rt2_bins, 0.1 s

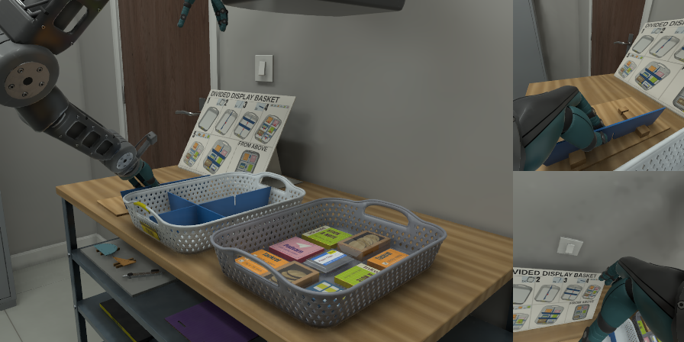R 543 -148 463, 9 2 -100, -54 -84 -7, 96, tips 15 -12 123, 21 106 124, 4 106 125, -13 107 122. L 451 69 44, -3 -61 -79, -98 17 -10, 0, tips 15 -37 124, 20 -50 126, 5 -51 124, -13 -48 122. Base. Camera -530 591 367, 73 -64 -25, -66 -75 0

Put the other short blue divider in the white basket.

0 128 128 128 128 128 128 0 128 128 128 128 128 128 128 128 128 128 128 128 128 128 134 128 128 128 255 128 128 128 128 128 128 128 128 128 128 128 128 128 128 128
